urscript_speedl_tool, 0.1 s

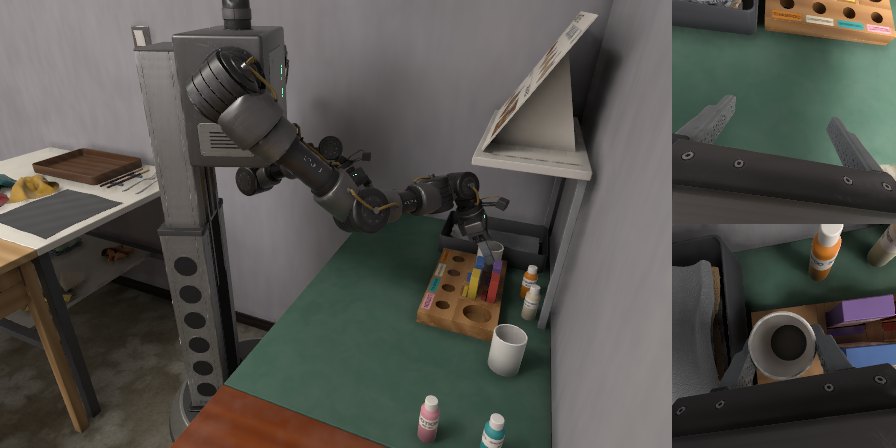R 421 598 1011, 48 87 -15, -31 0 -95, 61. L 103 545 1169, 55 75 -36, -54 0 -84, 110. Base. Camera 668, 1 45 89, 100 -1 0

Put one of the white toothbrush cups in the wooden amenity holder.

speedl(in_tool([0.000, 0.000, 0.000, 0.00, 0.00, 0.00]), a=5) # right
rq_move(78) # right
speedl(in_tool([0.000, 0.000, 0.000, 0.00, 0.00, 0.00]), a=5) # left
rq_move(0) # left
set_base([0.000, 0.000, 0.00])
